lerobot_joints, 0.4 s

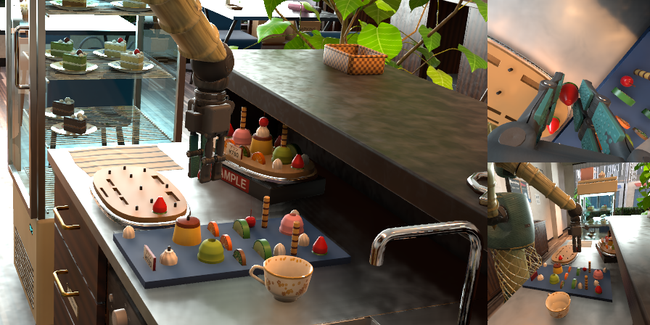R joints 130 21 35 104 -54 -51 21, 736 -112 104, 0 0 -100, 50 -86 0, 25. Torso joints 582. Base. Camera 466 -1686 657, 21 93 -31, 98 -19 8
{"j1.pos": 129.5, "j2.pos": 21.5, "j3.pos": 34.9, "j4.pos": 103.8, "j5.pos": -54.4, "j6.pos": -51.4, "j7.pos": 20.8, "grip.pos": 23, "t1.pos": 581.8, "forward.pos": 0.0, "left.pos": 0.0, "turn_left.pos": 0.0}

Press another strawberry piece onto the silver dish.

{"j1.pos": 129.9, "j2.pos": 15.6, "j3.pos": 36.5, "j4.pos": 108.8, "j5.pos": -54.6, "j6.pos": -46.7, "j7.pos": 29.4, "grip.pos": 13, "t1.pos": 582.1, "forward.pos": 0.0, "left.pos": 0.0, "turn_left.pos": 0.0}
